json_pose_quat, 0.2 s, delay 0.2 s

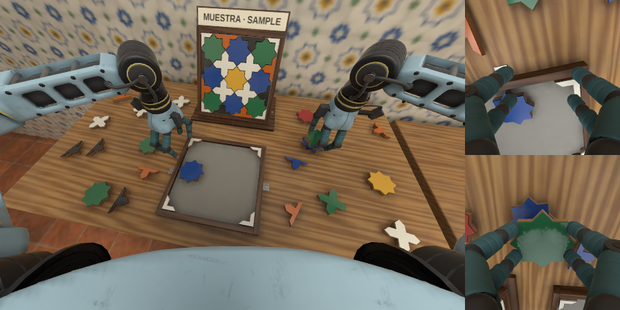R 423 -268 68, 6 -2 -100, -99 14 -6, 50, tips 19 -33 131, 19 33 131, -19 33 131, -19 -33 131. L 409 167 67, -1 -1 -100, 91 -41 0, 62, tips 19 39 131, 19 -39 131, -19 -39 131, -19 39 131. Base. Head 0 57. Camera 123 -1 440, 54 0 -84, 0 -100 0
{"right": {"position": [0.423, -0.268, 0.068], "rotation": [0.016, -0.656, 0.754, -0.025], "gripper": 0.050, "thumb": [0.019, -0.033, 0.131], "index": [0.019, 0.033, 0.131], "middle": [-0.019, 0.033, 0.131], "ring": [-0.019, -0.033, 0.131]}, "left": {"position": [0.409, 0.167, 0.067], "rotation": [0.000, 0.839, 0.544, -0.004], "gripper": 0.062, "thumb": [0.019, 0.039, 0.131], "index": [0.019, -0.039, 0.131], "middle": [-0.019, -0.039, 0.131], "ring": [-0.019, 0.039, 0.131]}, "base": [0.000, 0.000, 0.000], "head": [-0.001, 1.000]}

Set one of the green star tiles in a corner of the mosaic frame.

{"right": {"position": [0.401, -0.155, 0.068], "rotation": [0.033, -0.646, 0.761, -0.038], "gripper": 0.035, "thumb": [0.019, -0.025, 0.130], "index": [0.019, 0.020, 0.129], "middle": [-0.019, 0.020, 0.129], "ring": [-0.019, -0.020, 0.129]}, "left": {"position": [0.482, 0.209, 0.066], "rotation": [-0.001, 0.892, 0.453, 0.000], "gripper": 0.063, "index": [0.019, -0.040, 0.131], "middle": [-0.019, -0.040, 0.131]}, "head": [-0.004, 1.000]}
